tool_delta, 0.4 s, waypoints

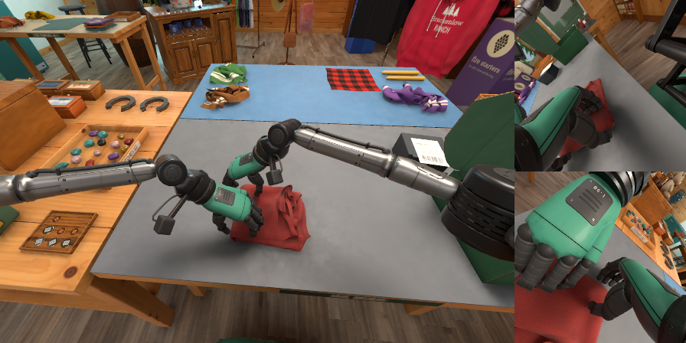R -37 471 365, 6 100 3, -99 6 11, 46, tips 15 16 124, 21 77 125, 4 77 125, -13 78 122, -28 80 109. L -49 473 250, 6 100 -1, -99 6 10, 46, tips 15 -17 124, 21 -77 125, 4 -77 125, -13 -78 122, -27 -80 109. Base. Head 6 40. Camera 505, -1 73 69, 100 1 0

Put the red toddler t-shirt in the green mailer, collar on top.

R502502518501500500501t500500500i500501500m500499500r500500500l500500500 L500501519500500500501t500500500i500500500m500500501r500500500l500500500 B500500500
